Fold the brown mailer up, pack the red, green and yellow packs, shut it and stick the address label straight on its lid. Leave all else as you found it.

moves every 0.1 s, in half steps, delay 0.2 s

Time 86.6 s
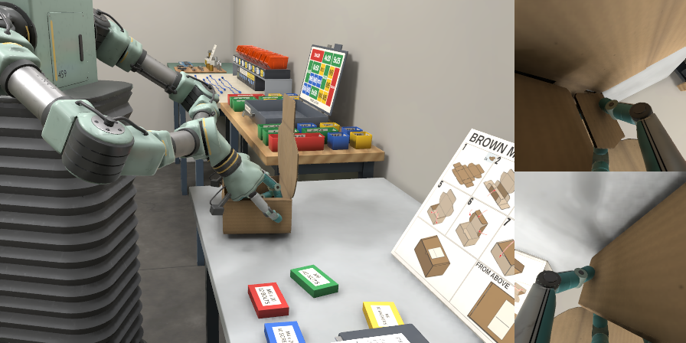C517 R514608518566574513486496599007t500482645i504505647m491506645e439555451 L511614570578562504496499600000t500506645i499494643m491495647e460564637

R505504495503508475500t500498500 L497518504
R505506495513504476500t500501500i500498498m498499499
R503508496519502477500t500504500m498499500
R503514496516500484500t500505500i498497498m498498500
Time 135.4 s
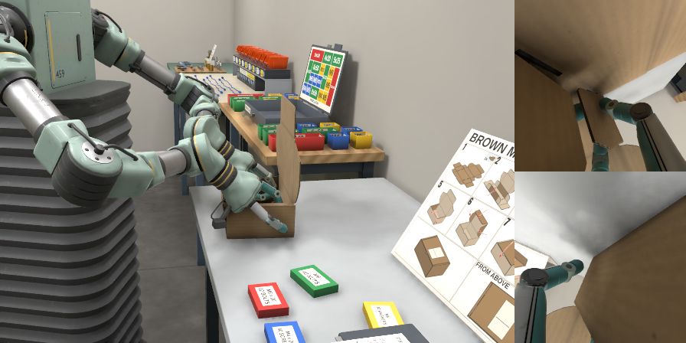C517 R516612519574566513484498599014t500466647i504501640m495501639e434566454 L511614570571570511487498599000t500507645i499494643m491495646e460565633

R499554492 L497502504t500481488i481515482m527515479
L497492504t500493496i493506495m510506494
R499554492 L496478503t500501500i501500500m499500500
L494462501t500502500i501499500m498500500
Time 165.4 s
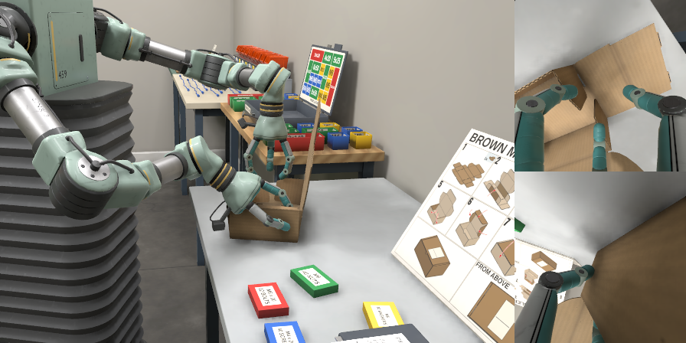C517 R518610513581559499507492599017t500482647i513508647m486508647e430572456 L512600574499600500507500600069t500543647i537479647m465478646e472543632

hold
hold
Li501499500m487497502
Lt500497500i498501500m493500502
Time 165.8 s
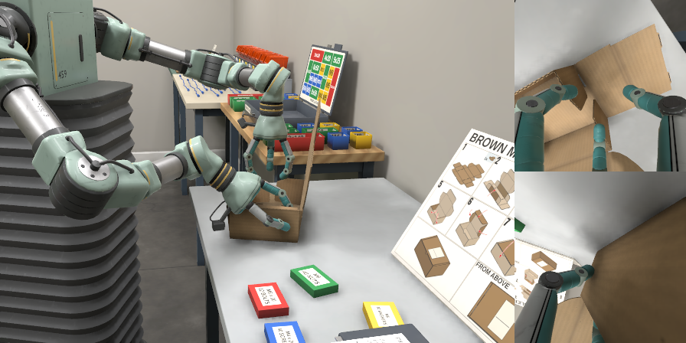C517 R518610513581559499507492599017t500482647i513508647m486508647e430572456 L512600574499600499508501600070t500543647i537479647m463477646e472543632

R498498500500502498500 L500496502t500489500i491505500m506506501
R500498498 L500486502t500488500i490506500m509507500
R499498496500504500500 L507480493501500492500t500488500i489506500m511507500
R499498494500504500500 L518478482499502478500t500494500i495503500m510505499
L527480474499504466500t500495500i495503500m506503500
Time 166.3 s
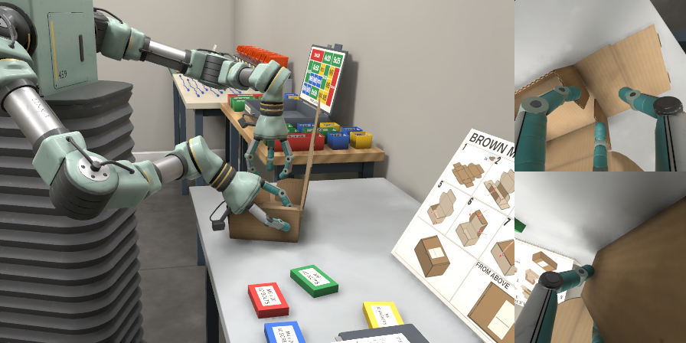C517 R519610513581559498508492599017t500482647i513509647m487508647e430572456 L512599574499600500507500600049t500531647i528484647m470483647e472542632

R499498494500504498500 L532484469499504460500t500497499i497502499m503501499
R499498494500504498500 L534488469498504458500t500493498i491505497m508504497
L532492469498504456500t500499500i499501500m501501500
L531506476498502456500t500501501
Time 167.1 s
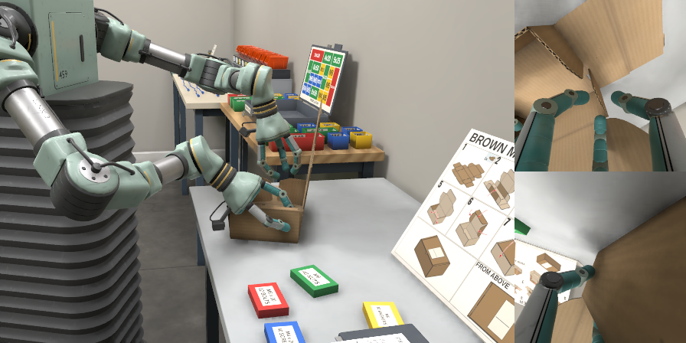C517 R519610512581559496511492599016t500483647i513509647m487509647e430573457 L523598567538593499510497599036t500526647i523487646m477487647e470549631

L502534500499500492500
L502534500
L500534500499500496500
L500532500499500496500
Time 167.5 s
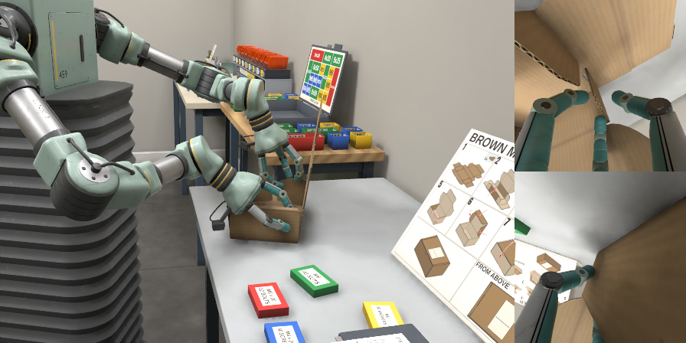C517 R519610512581559496511492599016t500483647i513509647m487509647e430573457 L524604567545589498509497600036t500526647i523487647m477487647e468553631

L500532500
L498524500
L498514500
hold
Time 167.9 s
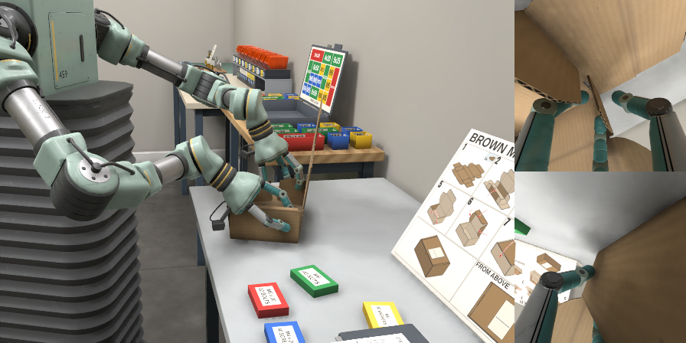C517 R519610512581559496511492599016t500483647i513509647m487509647e430573457 L525610567546589498509497600036t500526647i523487647m477487647e466556631

hold
hold
Lt500497500i498501500m502501500
Lt500495500i496502500m505502500
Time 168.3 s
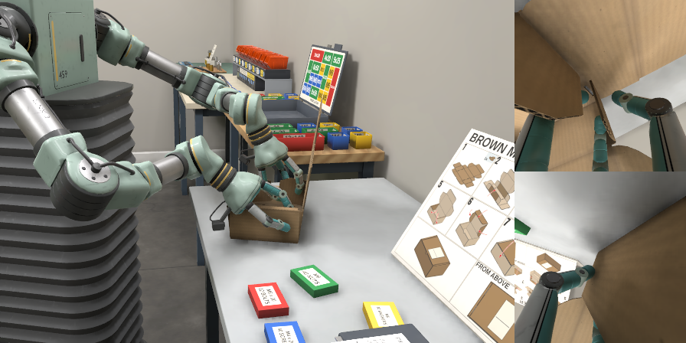C517 R519610512581559496511492599016t500483647i513509647m487509647e430573457 L525611567547588498509497600036t500526647i523487647m477487647e466557631

Lt500495500
Lt500495500i496502500m505503500
Lt500495500i496502500m505503500
Lt500495500i496502500m505503500
Lt500495500i496503500m505503500
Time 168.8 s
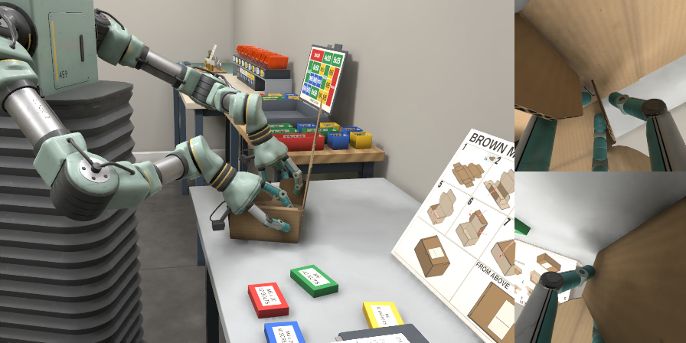C517 R519610512581559496511492599016t500483647i513509647m487509647e430573457 L525611567547588498509497600026t500520647i519489647m482489647e466557631

Lt500495500i496503500m505503500
Lt500495500i495503500m505503500
Lt500495500i495502500m505503500
Lt500500499i495502500m505504499
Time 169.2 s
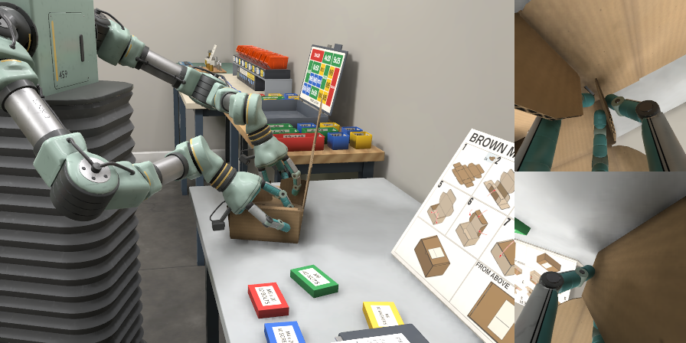C517 R519610512581559496511492599016t500483647i513509647m487509647e430573457 L525611567547588498509497600014t500514647i514492647m487492647e466557631

Lt500501500i495503500m506505499
Li495503500m506505499
Li495503500
Lt500496498i496502498m504504497
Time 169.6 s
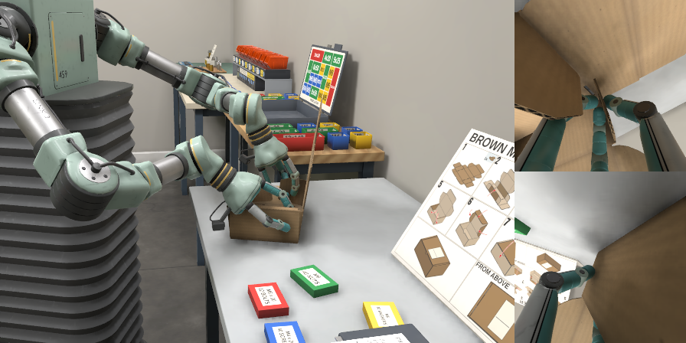C517 R519610511581559496511492599016t500483647i513509647m487509647e430573457 L525611567547588498509497600007t500514647i509495647m492494648e466557631

Lt500485492i483509488m517511487
Lt500475485i473515476m528517475
Lt500473482i469517470m532520468
Lm531520469
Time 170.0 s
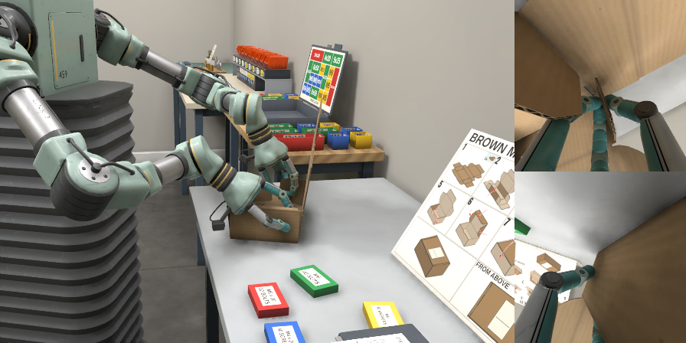C517 R519610511581559496511492599016t500483647i513509647m487509647e430573457 L525611567547588498509497600001t500512646i506498646m495495647e466557631

hold
hold
R498500500 L498498500500500486500t500484491i480511485m520513484
R498504500 L496498501498502472500t500497499i496502498m504503498
R498506500 L492498501497502462500t500501500i501500500m499500500
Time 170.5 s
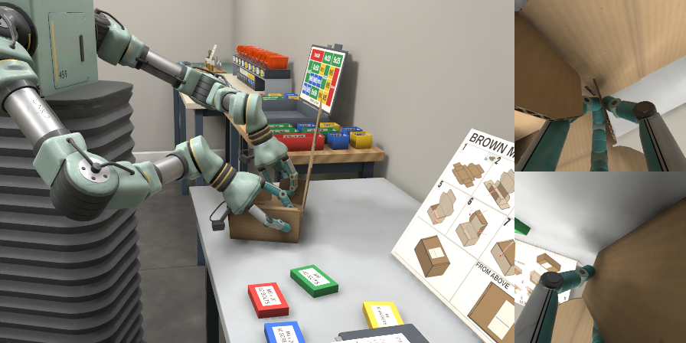C517 R519610511581559496511492599016t500483647i513509647m487509647e430573457 L524611566547588498510498600000t500511645i505498645m496495646e466557631

R498510500 L492496499494502458500t500502500i502499500m498499500
R498512500 L492496497494502456500t500503499i503498499m497499499
R498514500 L492496497494502456500t500506500i507495500m493497500
L492498499494502456500t500511500i510493501m488495500
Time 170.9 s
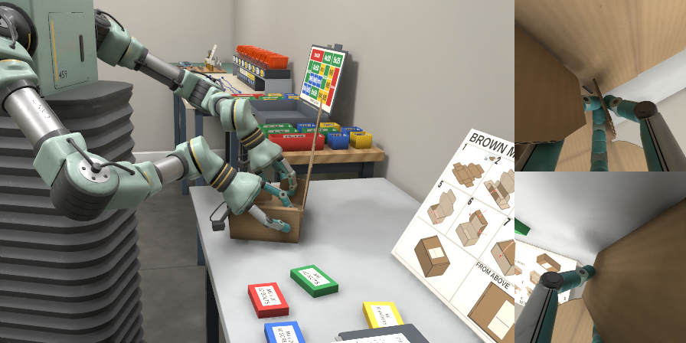C517 R519611512581559496511492599016t500483647i512508647m487509647e430573457 L524611567562578496510497599004t500514646i508497646m494494647e462562635

L494500499494500458500t500508500i509494501
L496504499496500468500t500503500
L500508498497500480500i503498500
L500512498
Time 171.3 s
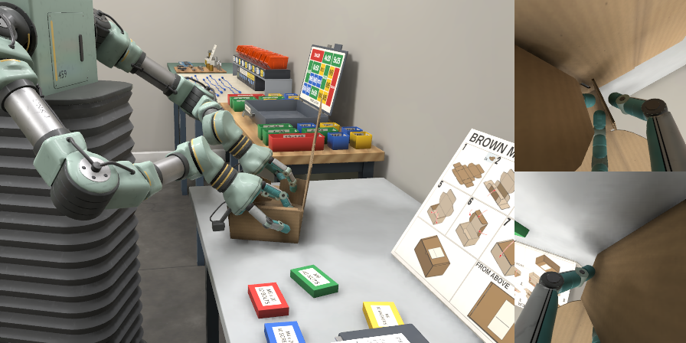C517 R519611512580560496511492599016t500483647i513508647m486508647e430573457 L524610567579562494510498599025t500523646i517491646m483490646e456568637

L502514498499500494500m499500500
L504512497
L506510499
L508510499
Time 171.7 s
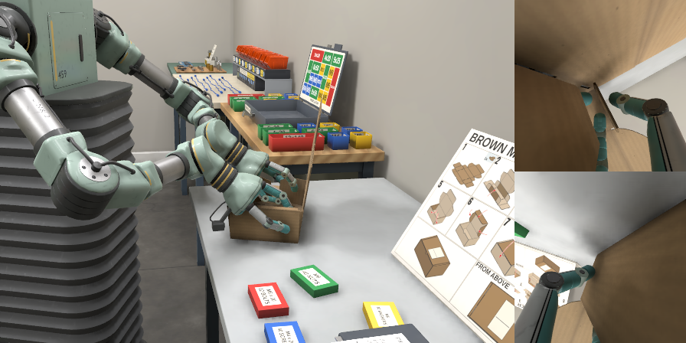C517 R519611512580561496511492599016t500483647i513508647m486508647e430573457 L524611566582556493510498599027t500522646i519489646m481489646e455570637

L508508499
L510508499
L508506499
L506506499
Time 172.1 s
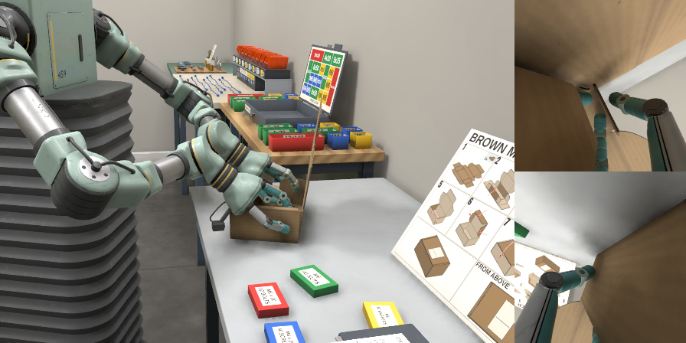C517 R519611512579561496511492599016t500483647i513508647m486508647e430573457 L526612566582557493510498599028t500522646i519489646m481489646e456569636

hold
hold
hold
Lt500496500i496502500m504503500
hold
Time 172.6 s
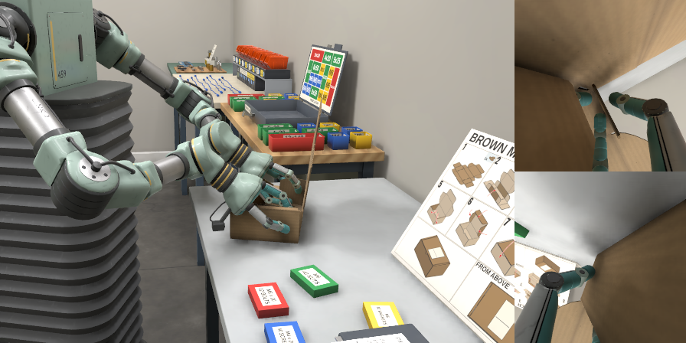C517 R519611512580561496511492599016t500483647i513508647m486508647e430573457 L526612566582557493510498599028t500522646i519489646m481489646e456569636

hold
Lt500496500i496502500m504502500
Lt500496500i496502500m504502500
Li496502500m504502500
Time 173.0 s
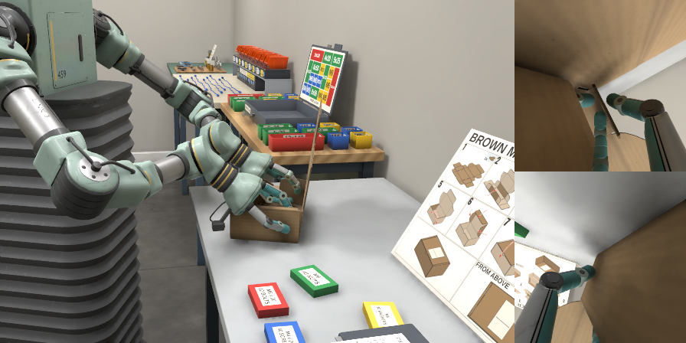C517 R519611512580561496511492599016t500483647i513508647m486508647e431573457 L526612566582557493510498599019t500518646i515491646m485492647e456569636

Lt500496500i496502500m505503500
Lt500496500i496502500m505503500
Li496503500m505503500
Lt500501500i496503500m505504499
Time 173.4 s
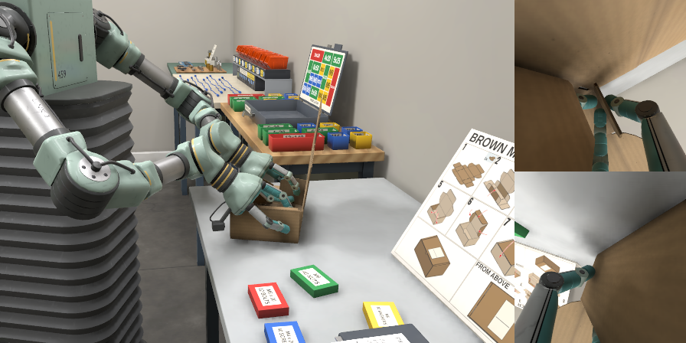C517 R519611512580561496511492599016t500483647i513508647m486508647e431573457 L527612566582557493510498599009t500513646i510494647m490493647e456569636

Li496503500m506504499
Li495503500m505504499
Lt500489495i488507492m513509491
Lt500478488i476513480m524515479
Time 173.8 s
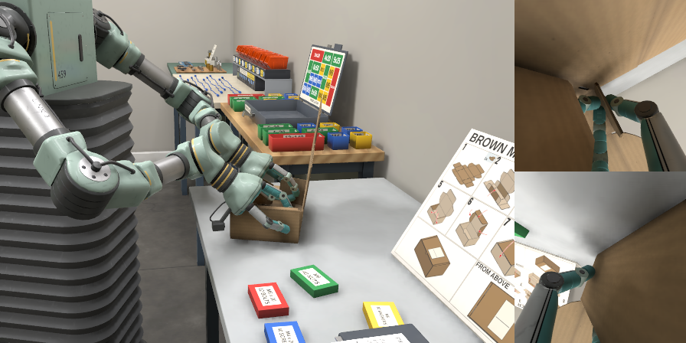C517 R519611512580561496511492599016t500483647i513508647m486508647e431573457 L527612566582557493510498599005t500515647i507497647m493495648e456569636

Lt500471481i469517468m532520467
Lt500474483i469518470m531519470
Lt500475483m530520470
R498508498 Lt500476484
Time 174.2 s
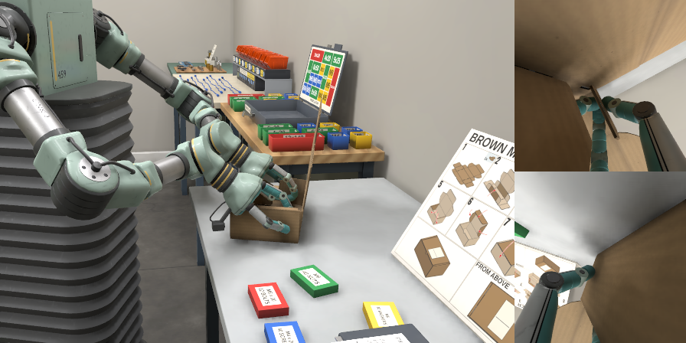C517 R519611512579561496511492599016t500483647i513508647m486508647e431573457 L526612565581557492511499599000t500510645i506496646m496495646e456569636

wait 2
R498504498 L501506506502498500500
R498502498 L499508506503498504500
L499512506503498508500
L497514506504498512500
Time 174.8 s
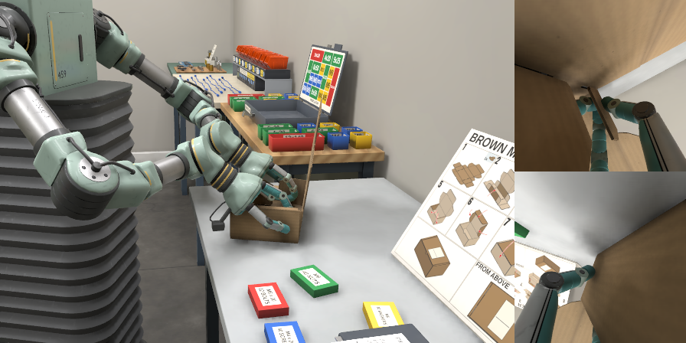C517 R519611512580561496511492599016t500483647i513508647m486509647e430573457 L526612565581558491511499599000t500509645i505496646m496495646e456569636

R498502500 L495516507504498514500
L495518507504498516500
R498502500
hold
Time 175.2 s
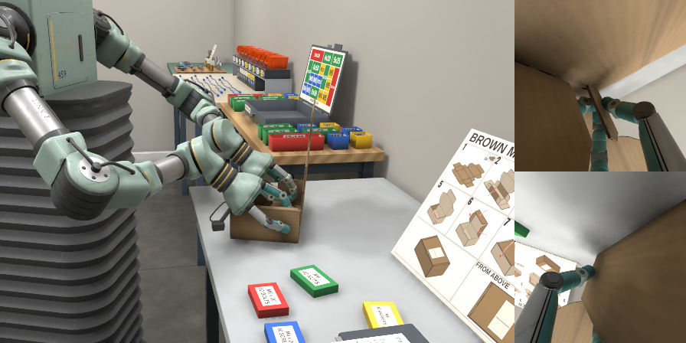C517 R519611512580560496511492599016t500483647i513508647m487509647e430573458 L526613565578563492511499599000t500509645i505496646m496495646e457568636

hold
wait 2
L497514506503498506500
L497514506503498508500
L497514506503498510500
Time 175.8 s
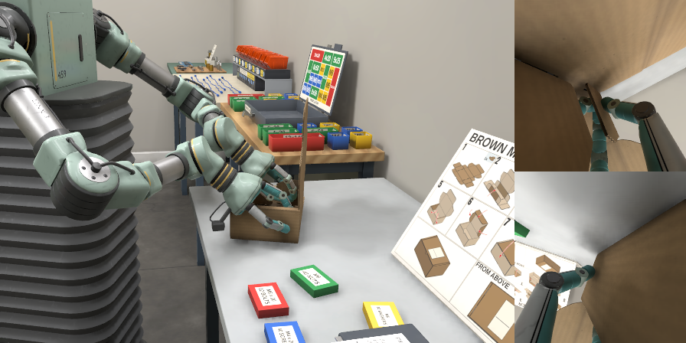C517 R519611512580560496511492599016t500483647i513508647m487509647e430573457 L526613565576564492511499599000t500509644i505496646m496495646e458567636

L497514506504498512500
hold
hold
hold
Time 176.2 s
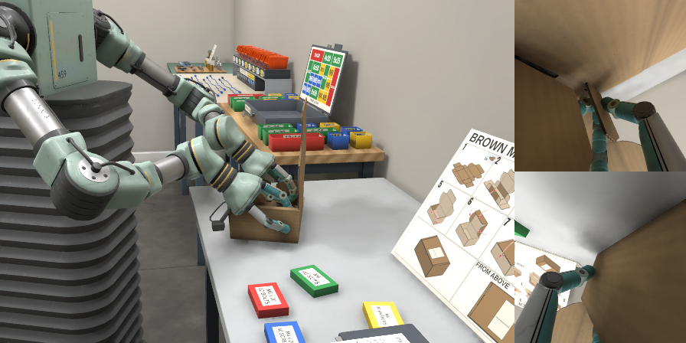C517 R519611512580560496511492599016t500483647i513508647m487509647e430573457 L526613565574567492511499599000t500509644i505496646m495495646e458567635

hold
L497516508503498504500
L497516508502498502500
L497516508502498500500
hold
L497516508502498500500
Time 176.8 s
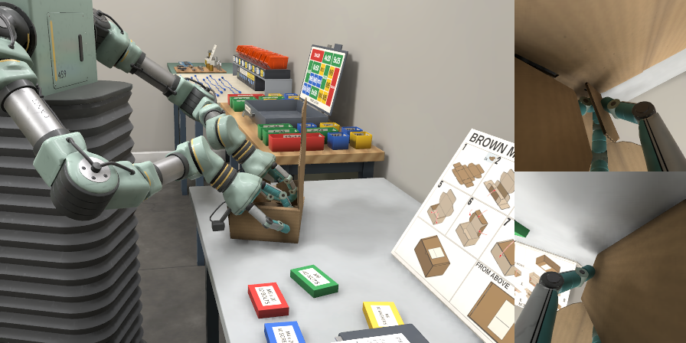C517 R519611512580560496511492599016t500483647i513508647m487509647e430573457 L526614565574566492511499599000t500509644i505496646m495495646e458567635

Ri499499499
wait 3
R498496500
R498492500
L499516508
Ri500499500 L499516508502498500500
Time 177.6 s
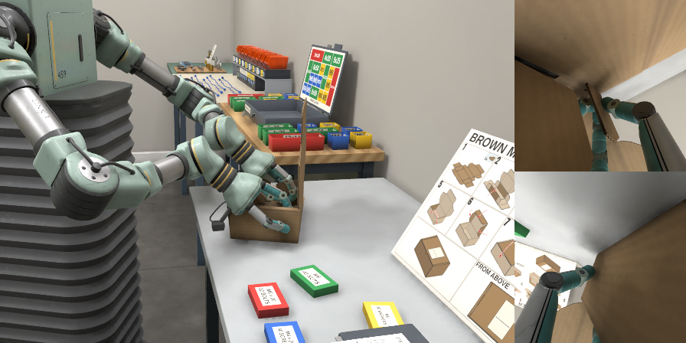C517 R519611512580560496511492599016t500483647i513508646m487509647e430573457 L526614565575566492511499599000t500509644i505496646m495495646e458567635

L501516508502498498500
L501516508501498496500
Lt500476484
hold
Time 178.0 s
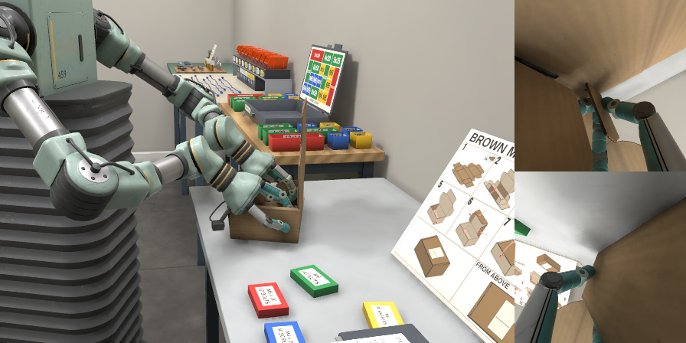C517 R519610512581559496511492599017t500483647i513509647m487509647e430573457 L526614565576565492511499599000t500509644i505496646m496495646e458567636

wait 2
R500498500 L503512508501498496500t500482489i476515480m524516479
R500500500 L503510506501498494500t500494497i491506495m509506495
R500502500 L503506506501498490500t500501500i501500500m499500500
L503504506501498490500t500502500i502499500m498499500
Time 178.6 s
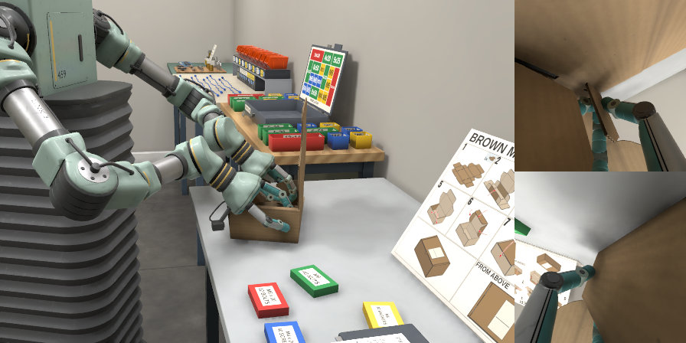C517 R519610512581559496511492599017t500483647i513509647m487509647e430573457 L526613565576564492511499599000t500509645i505496646m495495646e457568636

L502502502500498488500t500503500i502498500m497499500
L500500500t500503499i503498499m497499499
L500500500501500490500t500510501i509495500m488495500
L502502500t500510501m487495500
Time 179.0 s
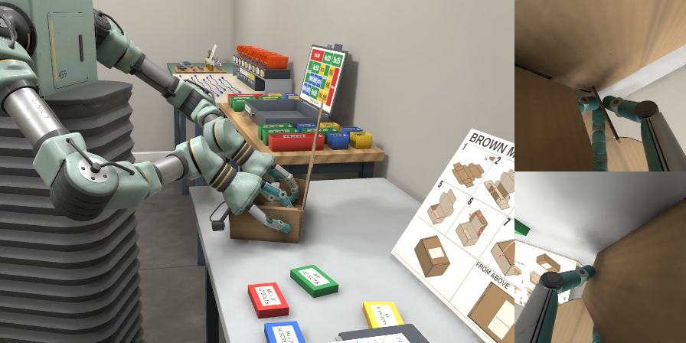C517 R519611512580559496511492599017t500483647i513509647m487509647e430573457 L527613566579561493510498599006t500513645i508494646m492493646e457568635

L504502499t500506502i508496501m491497501
L504504499t500500501m497499501
hold
Lt500499500i501500500m501501500
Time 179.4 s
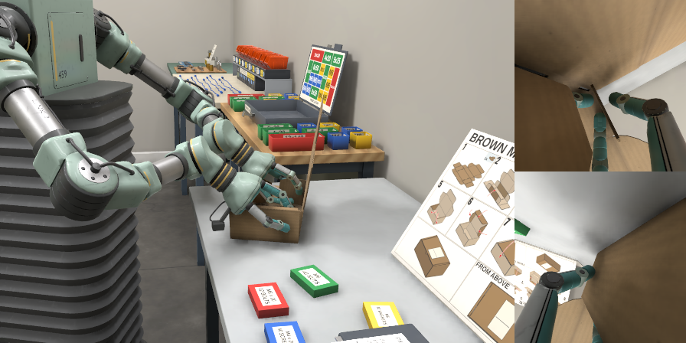C517 R519611512581559496511492599017t500483647i513509647m487509647e430573457 L527613566580560493510498599026t500522647i517490646m481489647e457569635

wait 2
Lt500495500i496503500m505503500
hold
Lt500495500i496503500m505503500
Lt500495500i495503500m505503499
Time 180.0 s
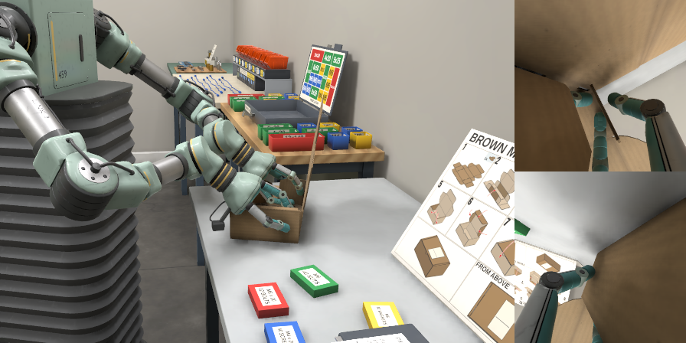C517 R519611512581559496511492599017t500483647i513509647m487509647e430573457 L528613566580560493510498599021t500518647i516491647m484491647e457569635

Lt500495500i495502500m506503499
Lt500495500i495502500m505503500
Lt500500499i495503500m505503500
Lt500501500i495503500m505504500
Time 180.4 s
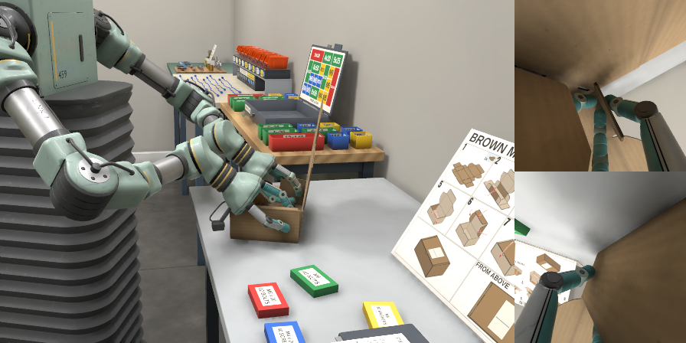C517 R519611512580559496511492599017t500483647i513509647m487509647e430573457 L528613566580560493510498599009t500513647i511494647m489493647e457569635

Li495503500m506505499
Lt500494497i494504496m507506495
Lt500483491i482511486m519513485
Lt500474484i472516474m529518472
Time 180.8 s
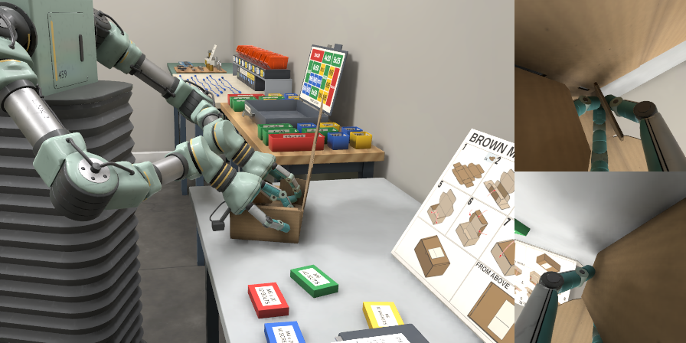C517 R519611512580559496511492599017t500483647i513509647m487509647e430573457 L528613565580560493511498599004t500514647i507496647m493494648e457569635

Lt500473482i469518470m531520469
R498500498 L501502504499498496500
L501502506
hold
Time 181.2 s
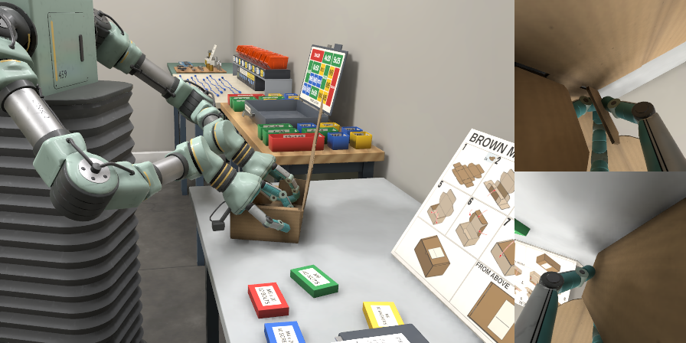C517 R519611512580559496511492599017t500483647i513509647m487509647e430573457 L527613565579560492511498599000t500509645i505496646m495496646e457568635

hold
L499504506502498498500
L497508506502498500500
L495510507503498504500
L493514507503498506500t500476484
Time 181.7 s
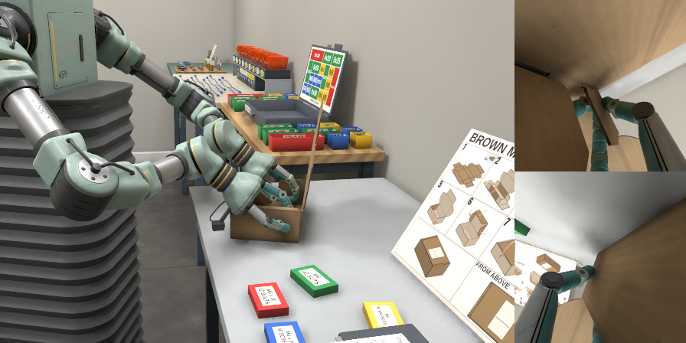C517 R519611512580559496511492599017t500484647i513509647m487509647e430573457 L527613565579561492511499599000t500509645i505496646m495495646e457568635

L491516507503498508500
L489518508503498508500
hold
hold
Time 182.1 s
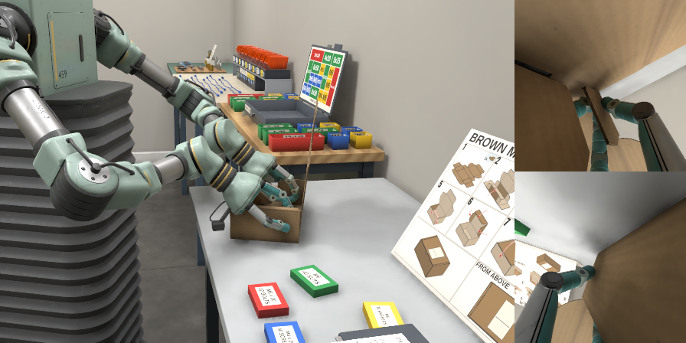C517 R519611512581559496511492599017t500484647i513509647m487509647e430573457 L527613565578563492511499599000t500509645i504496645m495495646e457568635

hold
L493516507
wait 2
L491518507503498506500
L491520507503498508500
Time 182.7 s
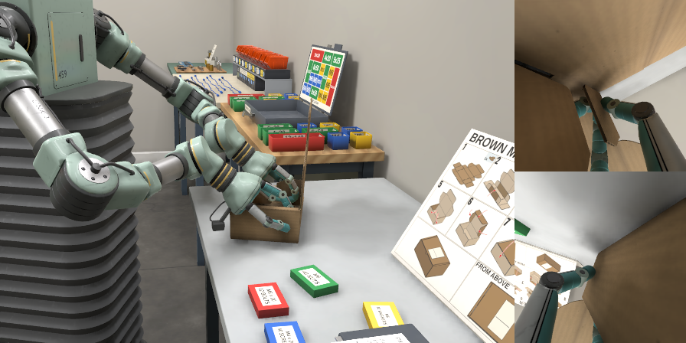C517 R519611512580559496511492599016t500484647i513509647m487509647e430573457 L527614565577563492511499599000t500509645i504496645m495495646e457568635

L489522508503498510500
L489522508
R498506500 L489522508503498508500
R498512500e500498500
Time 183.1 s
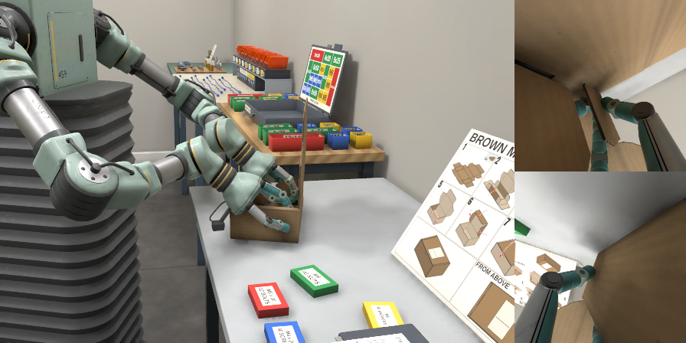C517 R519611512580559496511492599017t500484647i513509647m487509647e430573457 L526614565576565493511499599000t500509645i504496645m495495646e458568635

R496518501
R496524501
R496528499
R496534501
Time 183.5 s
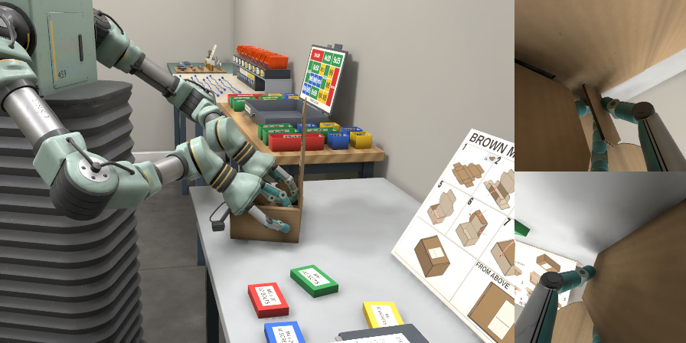C517 R519611512580560496511492599016t500484647i513508647m486509647e430572457 L526614565575565493511498599000t500509645i504496645m495495646e458568635

R496538499
R496542499
R494546499
R494550499
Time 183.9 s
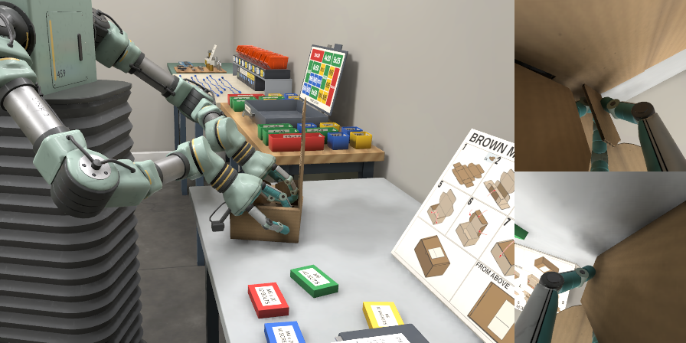C517 R518612512578562497511492599016t500484647i513508647m486509647e431572457 L526614565575565493511498599000t500509645i504496645m495495646e458568634

hold
hold
hold
hold
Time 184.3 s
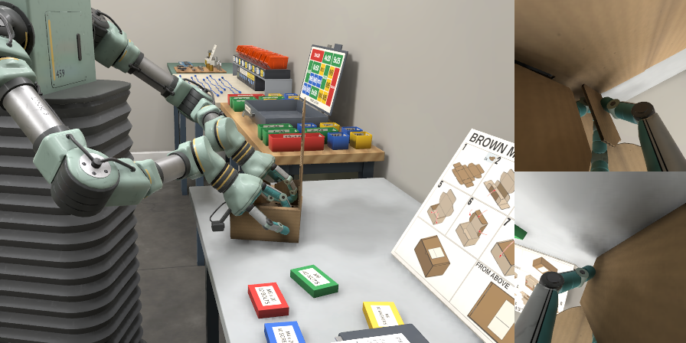C517 R518612512578562496510493599016t500484647i513508647m487509647e431572458 L526614565575565493511498599000t500509645i504496645m494495646e458568634

R494544499t500502500i498498499m502498499
R494538499t500505498i493495497m506495497
R494530499t500509496i489493494m510493494
R494522499i489493494m510492494
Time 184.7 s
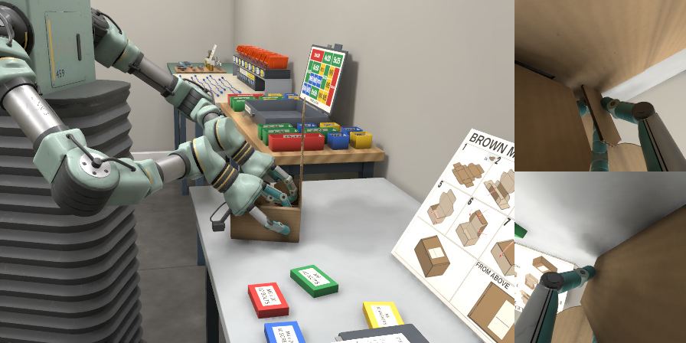C517 R519612512578562496510494599015t500485647i513509647m487509647e432572458 L526614565575565493510498599000t500509645i504496645m494496646e458568634

R496512497i492493495m508493495
R496506497t500507497i495494497m505494497
R498504498t500506498i497496498m503495498 Lt500476484
Ri497496498m502496498
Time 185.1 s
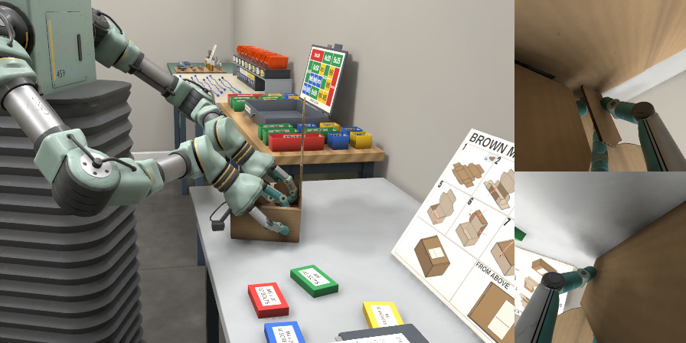C517 R518612512577563497510492599007t500486646i507507644m492508644e431572458 L526614565575566493510498599000t500509645i504496645m494496646e458568635

Rt500504498i498496498m501496499
Rt500503498i500497499m499497499
Rt500502499i501498500m497497500
Rm496498501
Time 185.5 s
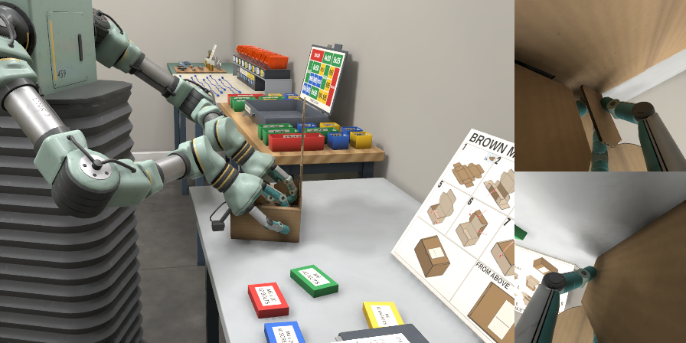C517 R519612512578562497511492599009t500486646i509507645m492508645e431572457 L526614565575566493510498599000t500509645i504496645m494496646e458568635

Ri499498499m497497500
Rm498497500
Rt500503499i498497499m499496500
hold
R496510499i497497499m500496500
R496516499i498498499m499497500
R496524499t500502499i499498499m498497500
R494530499i500499499m497498500
R494538499i502498500
R494544499t500501500
R494552497t500502499i501498500m499497500 Li471519472
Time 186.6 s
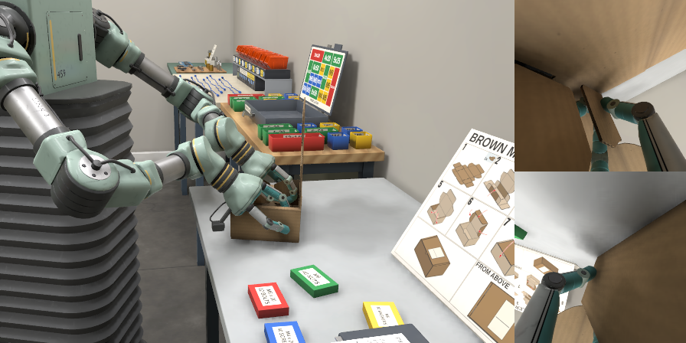C517 R518612512578562497511492599010t500486646i509508645m491508645e431572458 L526614565575566493510498599000t500509645i504496645m494496646e458568635

R494558497t500504498i499497499m501497499
R492564497
Ri498497499m501497499
R490568497505504491500m501496499
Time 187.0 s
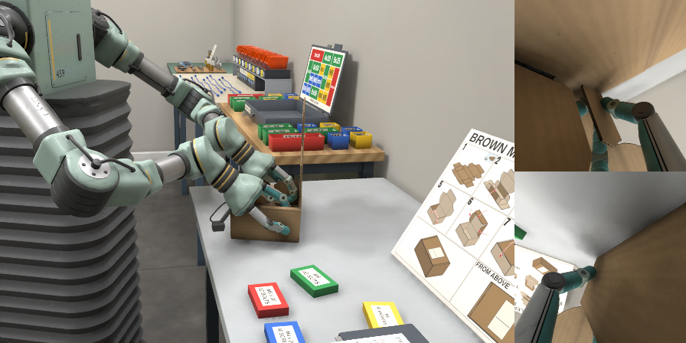C517 R519612512579562496510493599010t500486646i509507645m491508645e431572458 L526614565575566493510498599000t500509645i504496645m494496646e458568634

Rt500504498i497496498m502496499
Rm501496499
hold
Rt500504499
Ri497497499
Rm500497500
Rt500503499i498497499m499497500
Rt500502499i499497499m498497500
R490566499t500501499i500498499m497498500
R490554499i501498500
